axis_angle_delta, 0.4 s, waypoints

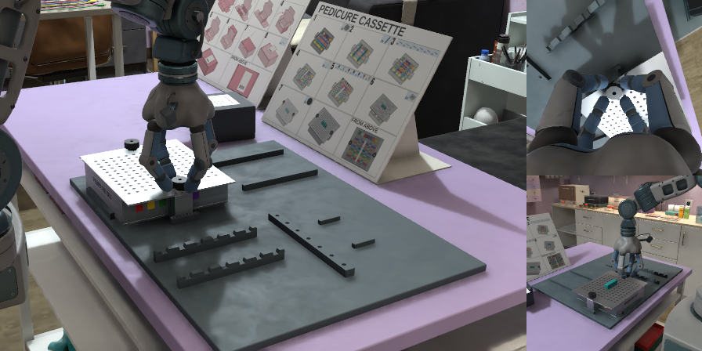R 423 -21 84, 0 0 -100, -21 98 0, 34, tips 0 -27 158, 26 0 158, 0 26 157, -26 0 158. Base. Camera -19 -1006 544, 48 79 -39, 86 -51 2

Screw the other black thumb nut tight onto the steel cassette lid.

position: -0.1 0.0 0.1; rotation: 0.00 0.00 1.00 52.1; gripper: 3.2; thumb: 0.0 0.3 0.0; index: -0.3 0.0 0.0; middle: 0.0 -0.2 0.0; ring: 0.3 0.0 0.0
base: 0.0 0.0 0.1
